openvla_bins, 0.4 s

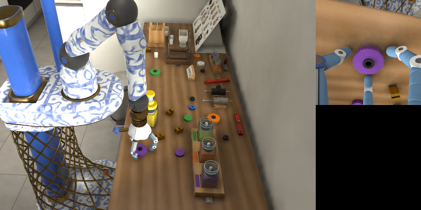R -72 181 1244, -1 77 64, 39 -58 71, 73, tips 0 -44 147, 40 23 147, -38 22 146. Base. Camera 943, 1 -77 -63

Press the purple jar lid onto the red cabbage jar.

128 128 128 128 128 128 107 128 133 129 126 127 128 130 127 128 128 128 128
